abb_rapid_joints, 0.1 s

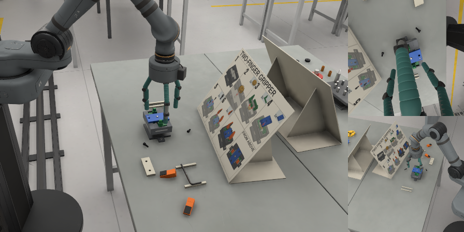R joints 3 2 32 108 -13 47 33, 575 -43 96, 1 -1 -100, -76 -65 0, 104. Torso joints 791. Base. Camera 571 -1046 777, 4 82 -57, 100 -1 6
MoveAbsJ [2.8,2.5,31.7,107.6,-13.1,47.0,32.7], vmax, fine, tool0;
g_MoveTo 104.1;
Set_torso [790.6];
Set_base [0.0,0.0,0.0];

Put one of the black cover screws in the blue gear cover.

MoveAbsJ [0.7,4.8,37.9,93.3,-15.6,56.6,46.7], vmax, fine, tool0;
g_MoveTo 64.1;
Set_base [-0.1,0.2,0.0];
